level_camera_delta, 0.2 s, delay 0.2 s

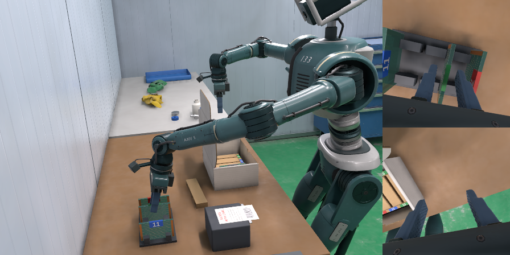R 97 490 1575, 0 100 -1, 4 1 100, 64. L -157 621 1011, -25 97 -4, -15 1 99, 30. Base. Camera 687, -2 34 94, 100 6 0

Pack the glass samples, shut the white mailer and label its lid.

R500500500 L498508500500500501500 B500500500
